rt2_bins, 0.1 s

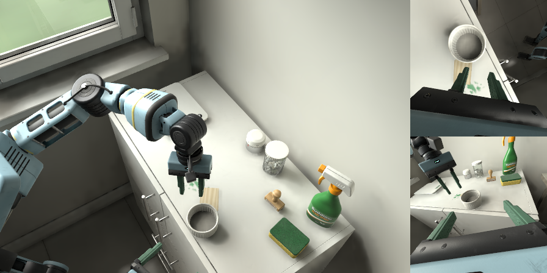R 653 112 108, 40 85 -33, 91 -42 0, 108. L 639 327 81, 7 -24 -97, -100 -6 -5, 43. Camera 789 -162 984, -14 60 -79, 98 22 0

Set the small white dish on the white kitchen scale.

0 128 128 128 128 128 128 4 136 118 127 125 131 134 78
